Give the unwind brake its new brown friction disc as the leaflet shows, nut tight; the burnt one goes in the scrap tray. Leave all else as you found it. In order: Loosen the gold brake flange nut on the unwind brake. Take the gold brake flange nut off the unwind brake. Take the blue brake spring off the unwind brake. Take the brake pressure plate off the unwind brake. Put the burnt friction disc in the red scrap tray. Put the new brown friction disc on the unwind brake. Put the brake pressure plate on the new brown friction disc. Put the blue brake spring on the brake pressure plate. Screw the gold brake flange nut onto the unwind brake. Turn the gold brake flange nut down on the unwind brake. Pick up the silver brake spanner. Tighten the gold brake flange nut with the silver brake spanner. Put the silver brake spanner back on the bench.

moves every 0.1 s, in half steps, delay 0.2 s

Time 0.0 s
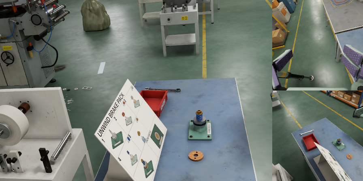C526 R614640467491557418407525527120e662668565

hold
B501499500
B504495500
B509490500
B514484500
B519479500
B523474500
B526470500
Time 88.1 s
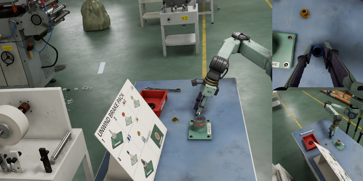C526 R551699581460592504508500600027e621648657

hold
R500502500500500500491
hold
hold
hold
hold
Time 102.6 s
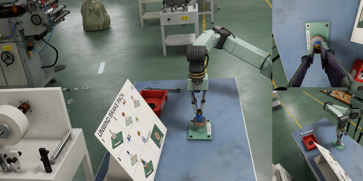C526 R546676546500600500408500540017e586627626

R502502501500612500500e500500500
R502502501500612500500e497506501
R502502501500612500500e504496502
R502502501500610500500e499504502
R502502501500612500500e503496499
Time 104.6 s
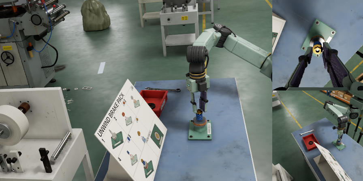C526 R546676546500600500595500533027e587625626

R500498500500494500500
R500498500500466500500
R500500500500432500500
R500500500500404500500
R501500498500390500500e476548499
R501500498500384500500
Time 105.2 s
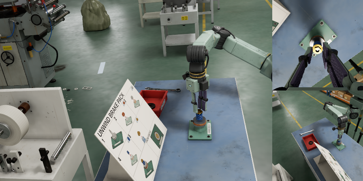C526 R546676546500600500573500569027e585629626

R500500500500384500500e489524499
R499500502500386500500e496506498
R500500500500384500500e501496498
R501502498500382500500e500500500
R500500500500386500500e501496498
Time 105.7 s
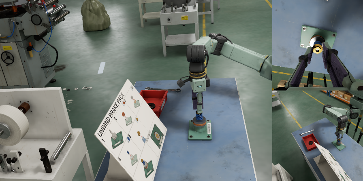C526 R546676546500600500477500597027e582635626

R500500500500384500500e500500500
R500500500500384500500e496506498
R500500500500384500500e498502499
R500500500500382500500e498502499
R500500500500386500500e502496501
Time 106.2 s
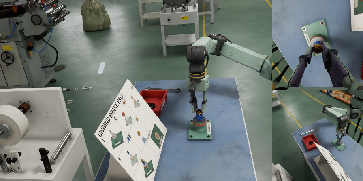C526 R546676546500600500404500528027e582636626

R500500500500384500500e500500500
R500500500500384500500e504494502
R500500500500384500500e500500500
R500500500500386500500e502496501
R500500500500386500500
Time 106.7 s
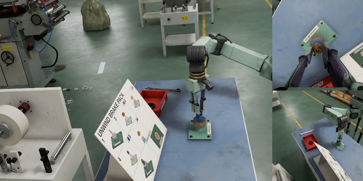C526 R546676546500600500435500424027e582635626

R500500500500384500500e502498501
R500500500500384500500e500500500
R500500500500386500500e503492499
R500500500500386500500e498504499
R499500502500394500500
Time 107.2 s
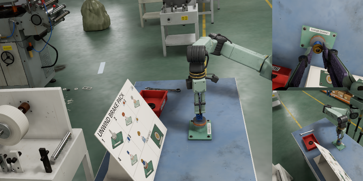C526 R546676546500600500522500402027e582636626

R500500500500412500500
R500500500500446500500
R500500500500480500500
hold
R500500500500500500484
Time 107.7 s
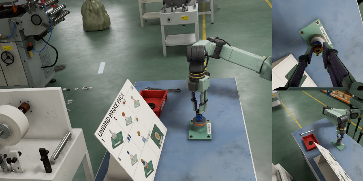C526 R546676546500600500576500435027e580640626

hold
hold
hold
hold
hold
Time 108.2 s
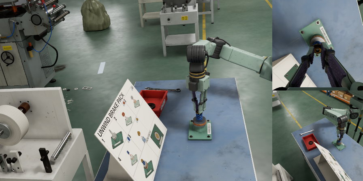C526 R546676546500600500576500435017e580640626

R500500500500502500492
hold
R500500500500506500500
R500500500500534500500
R500500500500568500500
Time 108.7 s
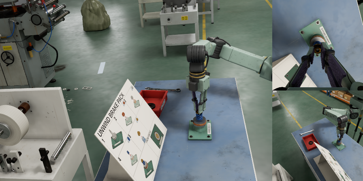C526 R546676546500600500575500433017e581640626

R500502500500596500500
R500502500500608500500e520454501
R500502500500616500500
R500502500500616500500
R500502500500616500500e512474497
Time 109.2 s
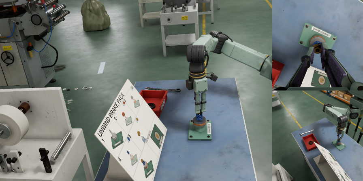C526 R546676546500600500501500400017e585630626

R500502500500616500500e505488498
R500502500500616500500e497506501
R500502500500618500500e500498500
R500502500500616500500e498504499
R500502500500616500500e500502500
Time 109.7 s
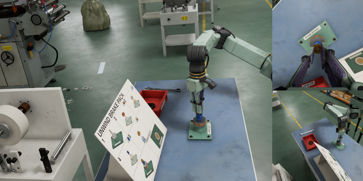C526 R546676546500600500414500449017e586627626

R500502500500616500500e497508501
R500502500500616500500e500498500
R500502500500616500500e499502502
R502502501500614500500e502496501
R502502501500614500500e502500501
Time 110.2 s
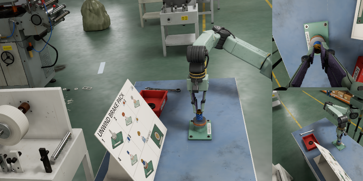C526 R546676546500600500413500549017e586627626

R502502501500618500500e499506502
R500502500500618500500e499504502
R500500500500614500500e499502502
R500502500500614500500e502498501
R502502501500618500500e502498501
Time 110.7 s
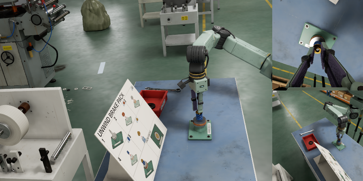C526 R546676546500600500508500600017e586627626

R502502501500618500500e502496501
R500502500500616500500e496508503
R500502500500606500500e500502500
R500500500500588500500
R500500500500552500500
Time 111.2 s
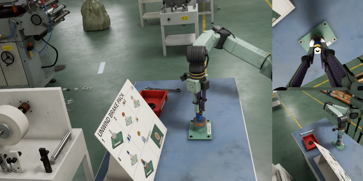C526 R546676546500600500584500554017e586627626

R500500500500520500500
hold
hold
R500500500500500500510
hold
hold
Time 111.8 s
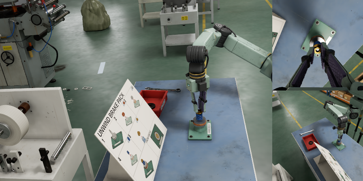C526 R546676546500600500594500533017e587625625

hold
R500500500500494500500
R500500500500466500500
R500500500500432500500
R500502500500404500500e480544506
